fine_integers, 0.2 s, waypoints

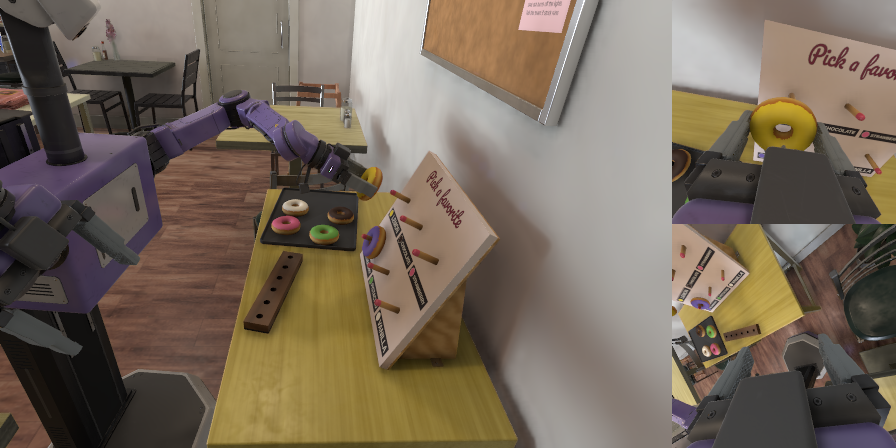R 340 -395 372, 36 31 -88, -20 -89 -40, 94. L 648 193 265, 88 9 -47, 10 -99 0, 86. Camera 594 -702 658, -2 87 -50, 100 5 5
33951,-39462,37151,-27001,3839,-4563,9400,64774,19307,26539,-26441,-1347,-15930,8646

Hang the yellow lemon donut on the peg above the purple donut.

33948,-39393,37184,-26998,3851,-4564,9400,66547,18037,26537,-26055,-1243,-16544,8342
